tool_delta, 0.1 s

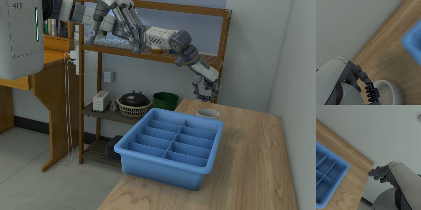R -84 110 654, 0 100 0, 95 0 -30, 96, tips 15 -12 123, 21 106 124, 4 106 125, -13 107 122, -28 104 102. L 203 337 1040, 9 97 24, -97 2 25, 21, tips 15 -21 124, 15 -72 125, 7 -43 70, -10 -41 63, -21 -40 56. Camera 460, 3 35 94, 100 -9 0

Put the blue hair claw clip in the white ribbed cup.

R500500500 L470486522500500500485t500497500i500503500m500500500r500500500l500500500
